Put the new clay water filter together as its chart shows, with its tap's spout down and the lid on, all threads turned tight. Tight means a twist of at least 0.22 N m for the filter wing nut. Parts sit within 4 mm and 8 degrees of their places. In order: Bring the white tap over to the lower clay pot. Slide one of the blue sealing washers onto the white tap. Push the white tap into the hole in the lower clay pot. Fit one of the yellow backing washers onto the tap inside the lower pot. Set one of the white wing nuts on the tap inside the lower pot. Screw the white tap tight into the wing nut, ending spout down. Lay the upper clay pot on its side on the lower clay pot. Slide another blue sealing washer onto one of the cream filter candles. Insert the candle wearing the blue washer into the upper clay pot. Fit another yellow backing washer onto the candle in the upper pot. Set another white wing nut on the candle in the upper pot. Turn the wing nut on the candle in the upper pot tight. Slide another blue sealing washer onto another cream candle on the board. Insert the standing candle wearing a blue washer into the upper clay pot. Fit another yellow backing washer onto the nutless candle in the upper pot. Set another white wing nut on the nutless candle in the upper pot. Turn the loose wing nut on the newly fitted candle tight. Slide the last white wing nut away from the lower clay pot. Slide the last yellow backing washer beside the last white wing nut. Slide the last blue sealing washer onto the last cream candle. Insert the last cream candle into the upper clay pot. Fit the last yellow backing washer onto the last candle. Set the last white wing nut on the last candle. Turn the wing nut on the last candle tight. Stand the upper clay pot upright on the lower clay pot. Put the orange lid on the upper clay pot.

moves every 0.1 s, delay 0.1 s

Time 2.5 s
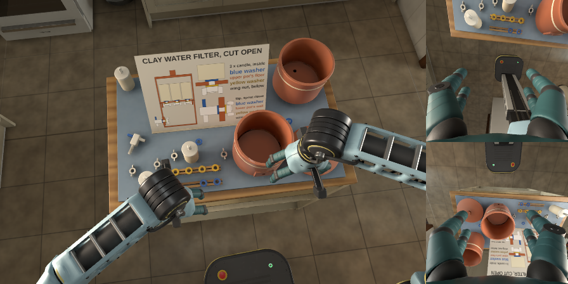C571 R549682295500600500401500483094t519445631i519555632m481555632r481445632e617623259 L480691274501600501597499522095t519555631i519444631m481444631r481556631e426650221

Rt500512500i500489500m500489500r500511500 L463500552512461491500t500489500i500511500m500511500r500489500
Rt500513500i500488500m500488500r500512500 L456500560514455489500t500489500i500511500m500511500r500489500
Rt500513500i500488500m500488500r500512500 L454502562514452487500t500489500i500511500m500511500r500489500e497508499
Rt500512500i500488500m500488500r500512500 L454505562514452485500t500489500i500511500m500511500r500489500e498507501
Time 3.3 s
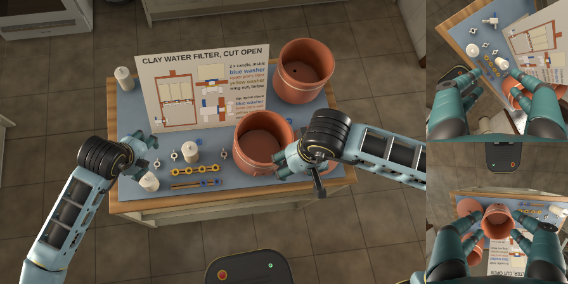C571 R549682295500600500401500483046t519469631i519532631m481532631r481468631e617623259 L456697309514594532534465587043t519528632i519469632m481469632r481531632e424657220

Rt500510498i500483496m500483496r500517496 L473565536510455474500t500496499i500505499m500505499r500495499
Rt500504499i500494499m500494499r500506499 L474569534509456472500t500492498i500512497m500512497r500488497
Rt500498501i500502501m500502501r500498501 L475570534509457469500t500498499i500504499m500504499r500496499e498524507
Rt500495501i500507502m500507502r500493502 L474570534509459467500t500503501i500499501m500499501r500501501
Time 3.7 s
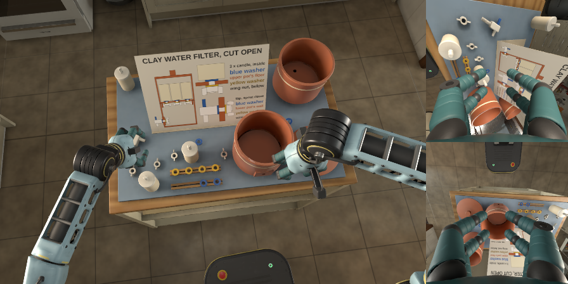C571 R549681295500600500401500483029t519476630i519522629m481522629r481478629e617623259 L447718322520585549478455587029t519522630i519477630m481477630r481523630e421665220

L474570534508460465500
L474570533507462464500i500497501m500497501r500503501
L474568533506464463500
L474566532505466463500
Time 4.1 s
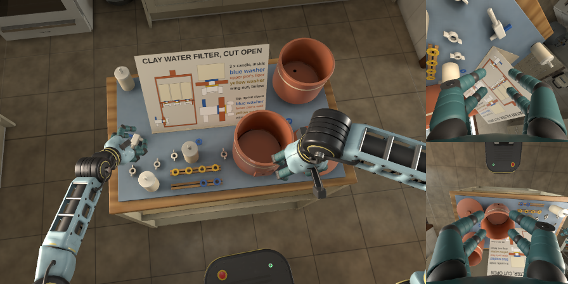C571 R549682295500600500401500483040t519472631i519528631m481528631r481472631e617623259 L439740334526572564430469564036t519526631i519474631m481474631r481525631e422674225

L477558527504471468500
L482546520503477475500
L489530511502485483500
L495515505
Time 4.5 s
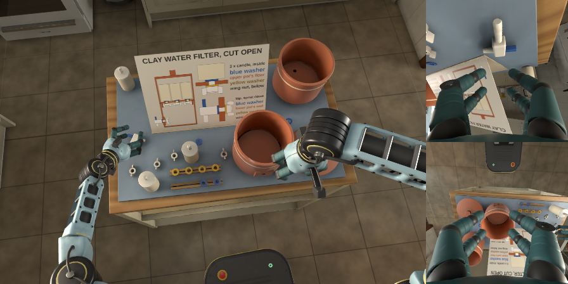C571 R549682295500600500401500483040t519472631i519528631m481528631r481472631e617623259 L432757343528561574408495539036t519526631i519474631m481474631r481526631e427691232

hold
L501501500
hold
hold
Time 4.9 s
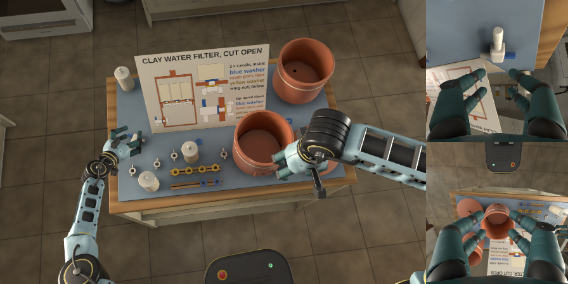C571 R549681295500600500402500483040t519472631i519528631m481528631r481472631e617623259 L431760344528558576406500534036t519526631i519474631m481474631r481526631e429695234

hold
hold
R502499498 L502498498
R503499498 L503497498
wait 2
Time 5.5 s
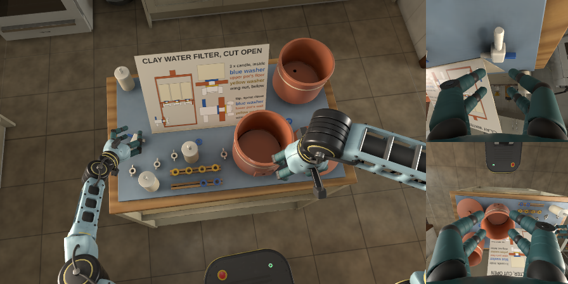C571 R549681295500600500402500483040t519472631i519528631m481528631r481472631e617623259 L431760344528558576406500534036t519526631i519474631m481474631r481526631e429695233

hold
hold
L501504499
L501510500
L501518501
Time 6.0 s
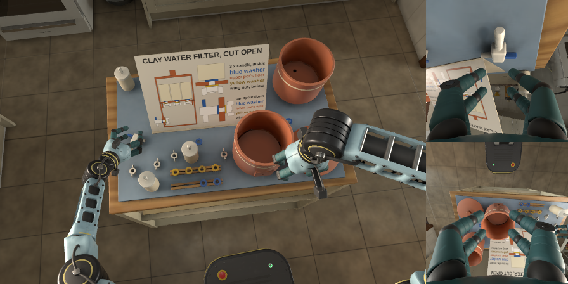C571 R549681295500600500401500483040t519472631i519528631m481528631r481472631e617623259 L432760344528558576406500534036t519526631i519474631m481474631r481526631e429695233

L500523501
L500523501
L500520500
L501512499
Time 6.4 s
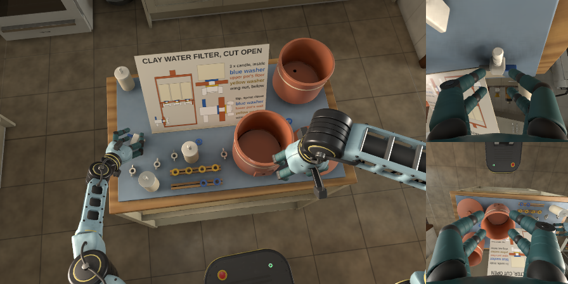C571 R549681295500600500401500483040t519472631i519528631m481528631r481472631e617623259 L431767345528558576406500535036t519526631i519474631m481474631r481526631e432700236

hold
L501501499
hold
hold
